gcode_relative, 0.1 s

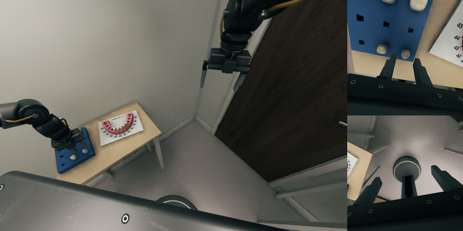R 521 -85 422, 0 0 -100, 0 -100 0, 110. L 315 550 87, -1 0 -100, 72 -69 0, 38. Base. Camera 126 14 699, 63 11 -77, 18 -98 0

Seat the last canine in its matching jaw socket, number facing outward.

T2 G91 G1 X0.0 Y0.0 Z-8.1
